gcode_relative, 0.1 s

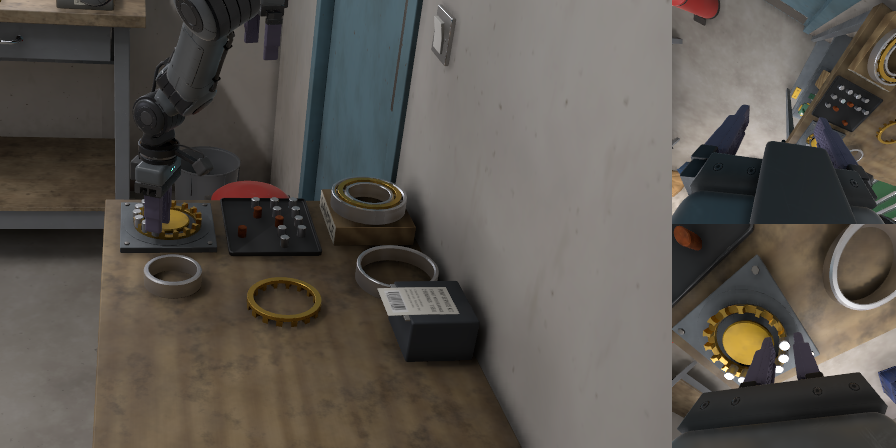R 181 -284 898, 0 0 -100, -61 -79 0, 28. L 462 -30 1123, 0 0 -100, 0 -100 0, 94. Base. Camera -242 -1711 1726, 42 77 -48, 90 -43 10

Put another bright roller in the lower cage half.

T1 G91 G1 X14.8 Y4.3 Z3.2 A0.1 B0.0 C0.6 S28.1
